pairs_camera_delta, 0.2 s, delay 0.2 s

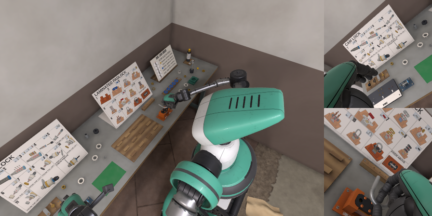R 37 -7 1326, -6 59 81, -82 -49 29, 0, tips 18 37 106, 19 55 108, 7 45 63, -10 43 56, -22 42 51. L -277 361 671, 0 64 77, 82 44 -37, 96, tips 15 12 123, 21 -106 124, 4 -106 125, -13 -107 122, -28 -104 102. Base. Camera 1127, 0 -64 -77

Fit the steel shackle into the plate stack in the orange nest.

R: position x=+4 y=+9 z=+22 rotation rx=-0.2 ry=-0.1 rz=+0.1 thumb thumb_x=+1 thumb_y=+7 thumb_z=-3 index index_x=+2 index_y=-9 index_z=-7 middle middle_x=+0 middle_y=-1 middle_z=+1 ring ring_x=+0 ring_y=+0 ring_z=+0 little little_x=+0 little_y=+0 little_z=+0 | L: position x=+1 y=-3 z=+1 rotation rx=-0.2 ry=-0.1 rz=+0.0 | base forward=+0 left=-1 turn_left=+0.0
